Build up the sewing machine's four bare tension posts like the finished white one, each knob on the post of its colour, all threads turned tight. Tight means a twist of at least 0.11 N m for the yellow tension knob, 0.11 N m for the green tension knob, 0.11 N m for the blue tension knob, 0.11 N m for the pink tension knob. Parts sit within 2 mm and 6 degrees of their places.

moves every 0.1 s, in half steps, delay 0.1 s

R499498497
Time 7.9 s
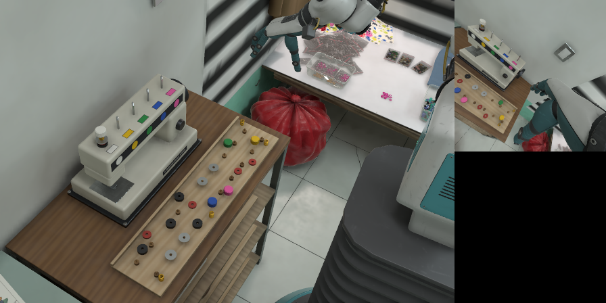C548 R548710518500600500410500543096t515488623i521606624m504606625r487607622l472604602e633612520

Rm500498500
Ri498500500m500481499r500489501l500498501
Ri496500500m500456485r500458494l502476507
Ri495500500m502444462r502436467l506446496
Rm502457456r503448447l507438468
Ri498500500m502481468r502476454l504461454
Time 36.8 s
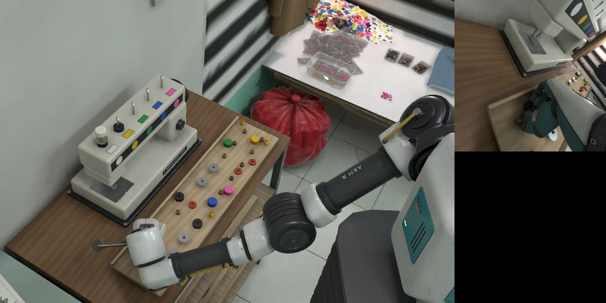C548 R470797429500600500492500600012t517528606i517566608m506543574r490540566l479539559e550723405

Rt500501499i501496498m500500497r500500497l500500498
Rt501503498l501500497
Rt501505499i501496499m500500497r500500497
Rm500500497r500500497l501501497
Rt500504499m500500497r500500497
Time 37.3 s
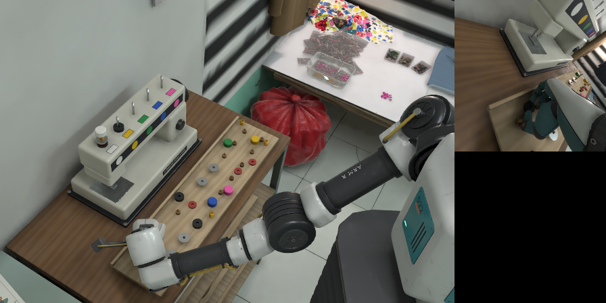C548 R470797429499600500492500600011t518528606i518564607m506543571r490540563l479539557e549723405

R503494499i500495499m500500497r500500497l500500498
R503486499m500500497r500500497l500500498
R503472499
R502452501t500502499i501497499m500500497r500501498l500501498
R503430506500496500500t499501499i500498499m500501498l500501499
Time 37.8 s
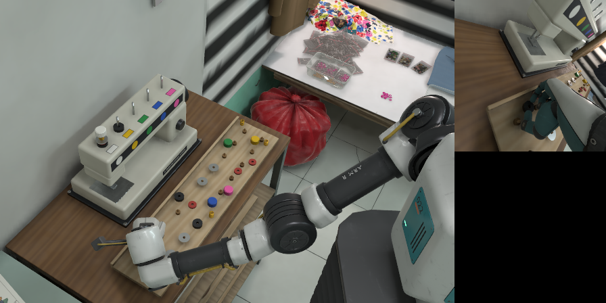C548 R470795430500600500492500600010t518528607i518564608m506543567r490540559l479540553e550724405

R506410514500488500500m500501500r500502500l500500501
R509394525500478500500m500500502r500501501
R514384539501470498500t500502499
R515384553503466499500i501497498m500500501
R517386563502462501500i501496498m500500499
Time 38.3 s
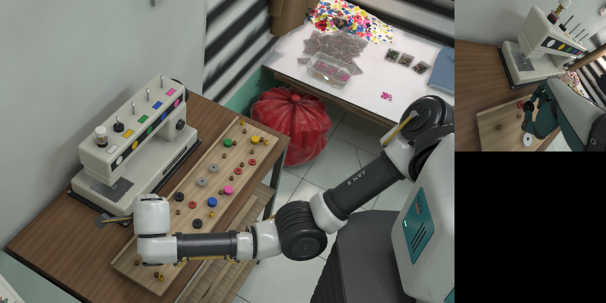C548 R472774434500600500479500598011t517529607i517564608m506544567r490542559l478540554e557731405

R516392574500462500500t500503498m500501498r499500499l500501499
R516398581500462500500t500504498m500501498r499501498l500501498
R513406588500462500500i500495498m500501498
R512412594502462501500m500500498r500501498l500501498
R506420600503462499500t500502499i500497499l500500499
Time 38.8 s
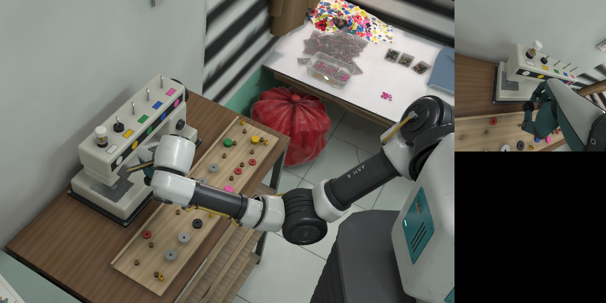C548 R475750452500600500451500587011t518529607i518564608m506545565r490542558l478541552e560734418

R501428606501462498500i501496498m500499500l501500500
R492438611500462500500m500500501r500500501l501499501
R483446615500462500500i501497499m500500502
R469460610500464500500t500501499i500498499m500500502r500499502l500499502
R456476601500466500500i500497499m500500502r500499502
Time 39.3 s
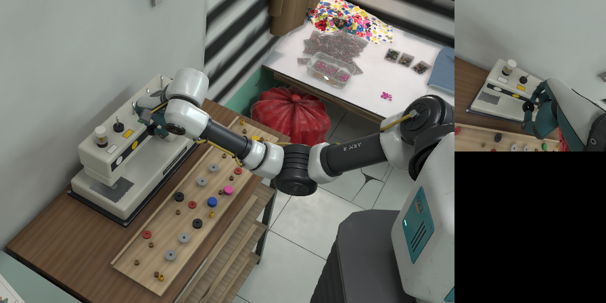C548 R474734479500600500426500567011t518529607i518564608m506545565r490543557l479541552e558727447

R448490583499472502500t500502499
R447500563501482503500t500503498r500500499
R456504540501492503500i501496498m500500499l501501499
R469506520i501495498m500500498r500501498
R482506509t500503498m500500497r500501498l500501498
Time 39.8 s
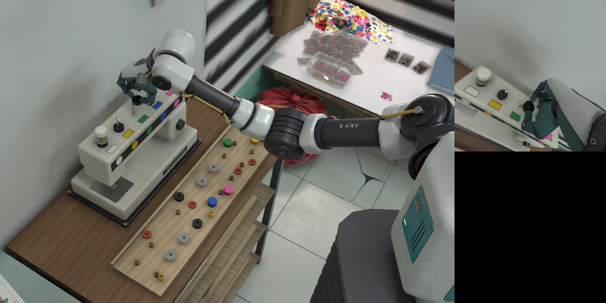C548 R462732498501600500414501551011t518529606i518565608m506544566r490542558l478540553e552714458

R493506501t500502499i501496499
R501504498t499501499i500497499m500500501r500500501l500500501
Rm500500503r500499502l501499502
Rr500499503
Rt500501499m500499502
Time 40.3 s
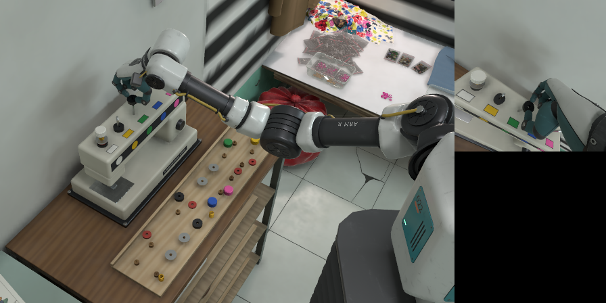C548 R460734499500600500414500551011t518529606i517564608m506544565r490542558l478541553e550713457

hold
hold
R501498498
R503502499
R503504499
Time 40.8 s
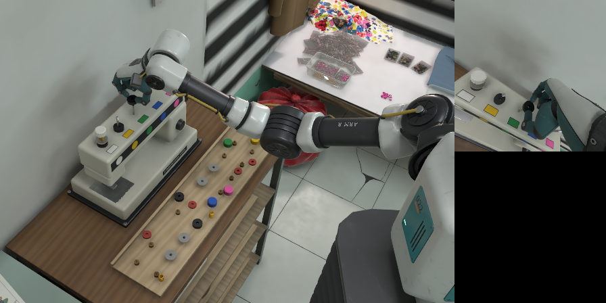C548 R460734499500600500414500551010t518529606i517564608m506544567r490542560l479540554e550713457

R504504497
R502502496
hold
R503500499
R503500499
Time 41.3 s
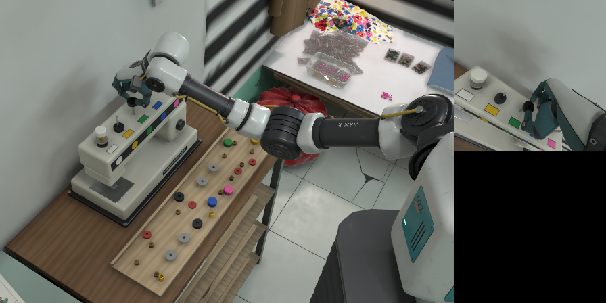C548 R460736499500600500414500551010t518529606i517564608m506544567r490542560l479540554e550713457

R503502499
R502502496
R502504496
R502506496
R503508499
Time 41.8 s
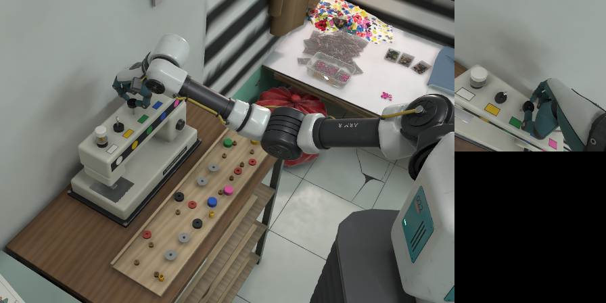C548 R460737499500600500414500551010t518529606i517564608m506544567r490542560l479540554e551714457

R503510499
R503510499
R502510496
R502510496
R502508496
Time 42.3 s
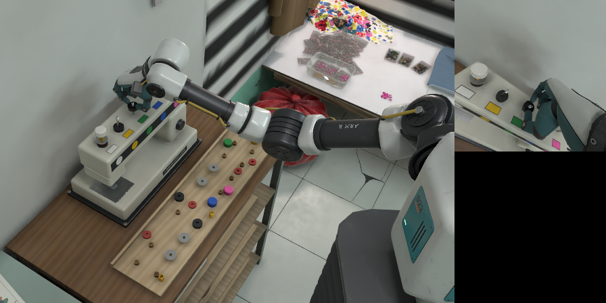C548 R460740499500600500414500551010t518529606i517564608m506544567r490542560l479540554e552715456

R503508499
R503508499
R503510499
R502508496
R502508496
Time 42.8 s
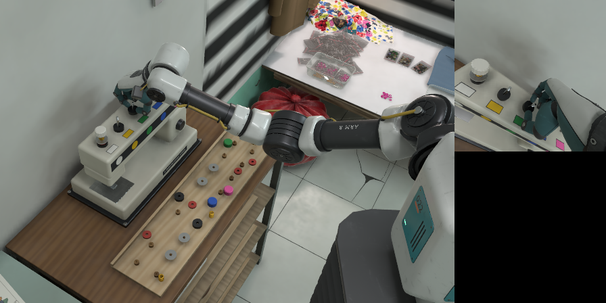C548 R460743500500600500414500551010t518529606i517564608m506544567r490542560l479540554e552716456

R502508496
R503508499
R503504499
R504502497
hold
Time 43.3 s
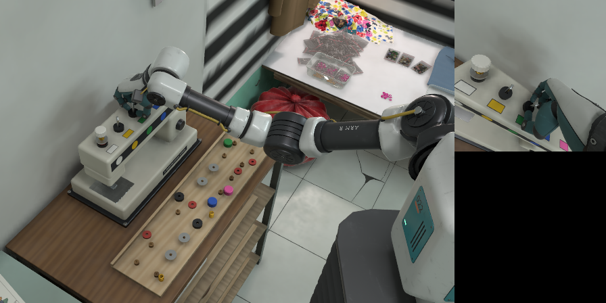C548 R460745500500600500414500551010t518529606i518564608m506544567r490542560l479540554e552716456

Ri501496498l500500501
Rt499502499l500501500
R501496498t499503499i501495498m500501498r500501499l500500499
Rr500501498l500501498
Rm500501498
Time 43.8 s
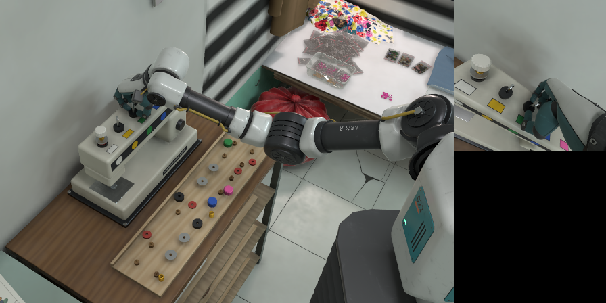C548 R460746499500600500414500551011t518529606i518564608m506544567r490542560l478541554e552716456

Rm500500498r500500498
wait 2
Rt500501499i500497499
Rt500501500i500499500m500500501r500500501
Rt500498500i500502500
Rt500496501i500504500
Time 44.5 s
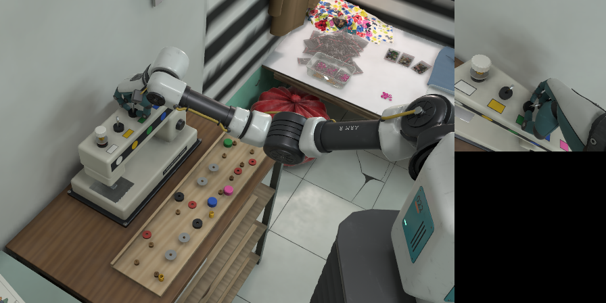C548 R460746499500600500414500551011t517529607i518564608m506544564r490542557l478541552e552716456

Rt500495501i500505500
Rt499497500m500500503r500500502l500500502
Ri499502500m500499506
Rt500500499m500499507l501498503
R504488497m500500506r500498504l500499503
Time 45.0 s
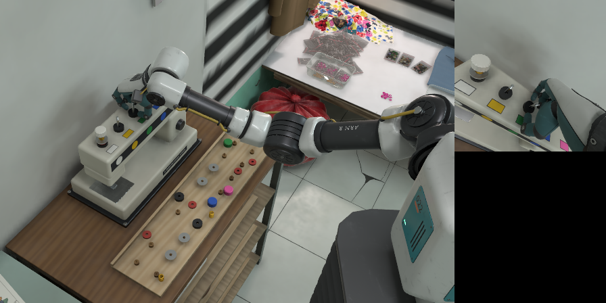C548 R460746500500600500414500551018t517524607i517569608m506544567r490542559l478541554e552716456

R504474497r500498504l500500503
R507456495m500500502r500499504l500500502
R514440490l500500502
R533438476500498500500t500499500i500501500m500500501r500500502
R562454455500496500500
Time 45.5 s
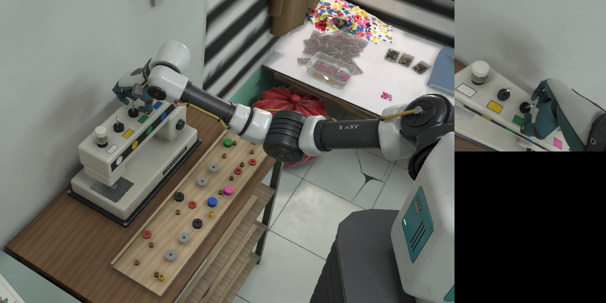C548 R461739499500600500414500551018t517524606i517570608m506543574r490541564l478540558e552715457

R583480435498494499500l501499502
R594504423498492499500l501499501
R592522415498492499500
R585538411499492497500
R577550409499492497500
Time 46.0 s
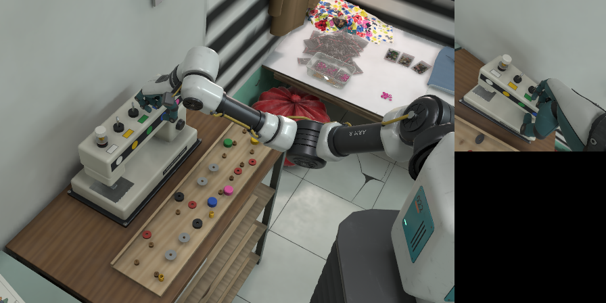C548 R478736485499600500412499547019t517523606i517571608m506544574r490540566l479539559e569727461

R571560411499490497500
R565568414498490499500
R559576418498492499500
R552586426500492500500
R544596433500492500500
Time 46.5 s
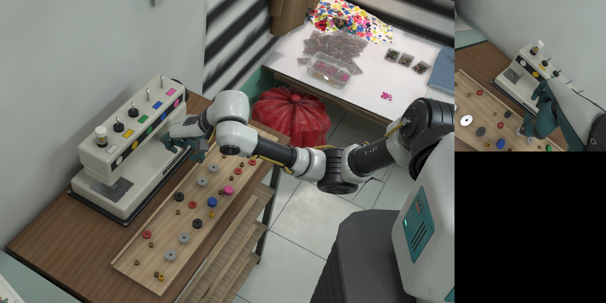C548 R495750465500600500409500541019t517523606i517571608m506544574r490540566l479539559e587741451

R537604442500492500500
R529608454498492499500
R523610465500492500500
R515600476500494500500
R508586484500496500500
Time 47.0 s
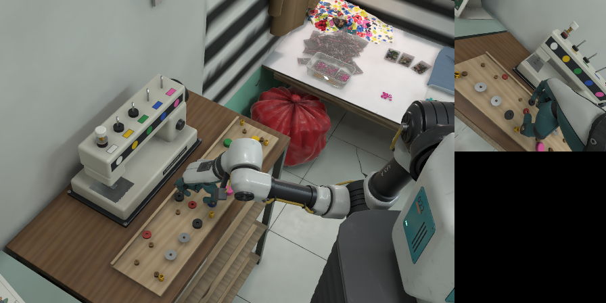C548 R503775453500600500406500535019t517523606i517571608m506544574r490540566l479539559e602748435

R502564492
R503546495
R501528498
R501516498
hold
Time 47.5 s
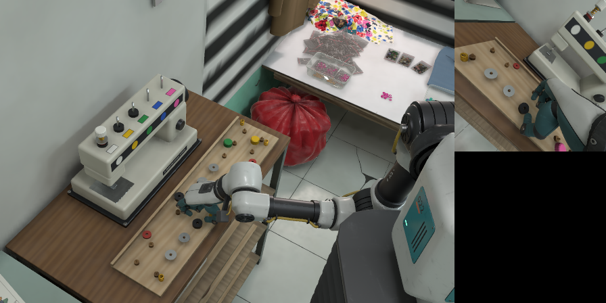C548 R504791451500600500406500533019t517523606i517571608m506544574r490540566l479539559e606749431

hold
hold
hold
R498506499
R496514498
R496520498
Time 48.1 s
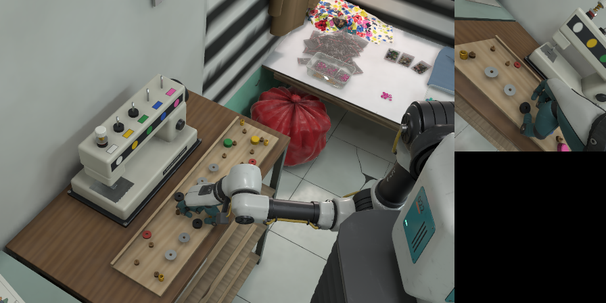C548 R504793451500600500406500533019t517523606i517571608m506544574r490540566l479539559e606749431

R499520497
R499516497
R501510498t500505500i500495500
R501504498
Ri500495500
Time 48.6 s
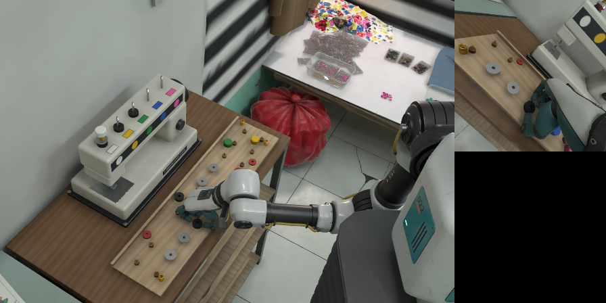C548 R504797451500600500406500533016t517525606i517568608m506544574r490540566l479539559e606749430

R501500498i501495500
Rt500497500i500499500
Rt500499499i500498498m500500499
Rt500502498i500496497m500500497r500500497l500500497
Rt500505499i501495498
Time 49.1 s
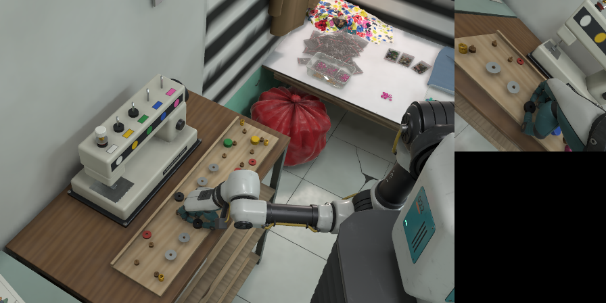C548 R504797451500600500406500533014t517526606i518565607m506544574r490540566l479539559e606749430

Rm500500497l501500497
Ri501495499m500500497r500500497l501501498
R499494497m500500497l501501498
R500486500i501494498m500500497r500500497l500500498
R500470500m500500497r500500497l500500498
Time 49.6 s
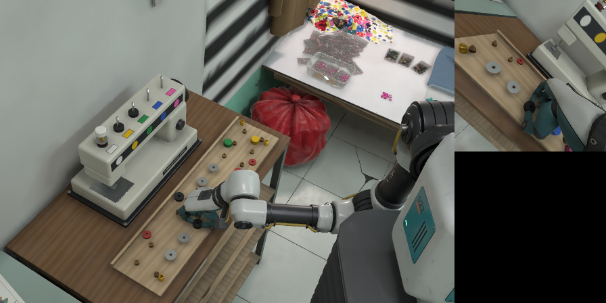C548 R504797451500600500406500533011t517528606i518564608m506544569r491540561l479540555e606749430

R499452502
R499432506t500503498m500500497r499501497l500501498
R496412512502502501500
R495396522500504500500m500500497l500501498
R492386532500506500500
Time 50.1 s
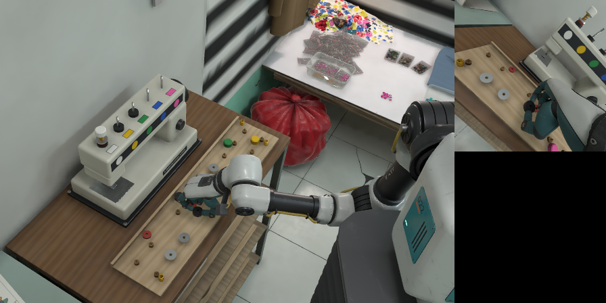C548 R503783452500600500406500534011t518528606i518564608m506544565r490541557l479541552e605749433

R488380545500508500500m500501498r500501499l500501499
R484382557500508500500
R481388567501508498500
R477396574501508498500r500502499
R470404579500508500500
